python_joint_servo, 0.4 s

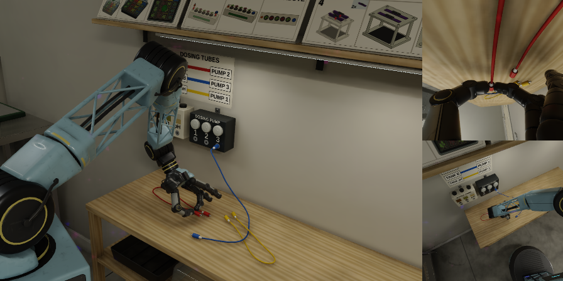R joints -18 62 26 92 -70 68 74, 698 264 859, 23 -57 -79, 97 23 11, 7, tips 0 -18 159, 30 111 167, 0 12 161, -30 111 168. Torso joints 585. Base. Camera -18 -726 1632, 57 73 -37, 80 -60 5
arm.servo_j([-0.314, 1.074, 0.461, 1.610, -1.215, 1.186, 1.285])
arm.gripper.move(0.007)
arm.move_thumb(0.000, -0.018, 0.159)
arm.move_index(0.030, 0.111, 0.167)
arm.move_middle(0.000, 0.012, 0.161)
arm.move_ring(-0.030, 0.111, 0.168)
torso.move(0.585)
base.move(0.000, 0.000, 0.000)

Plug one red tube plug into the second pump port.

arm.servo_j([-0.301, 0.976, 0.485, 1.783, -1.207, 1.173, 1.369])
arm.gripper.move(0.000)
arm.move_thumb(0.000, -0.007, 0.153)
arm.move_index(0.030, 0.100, 0.174)
arm.move_middle(0.000, -0.004, 0.152)
arm.move_ring(-0.030, 0.100, 0.174)
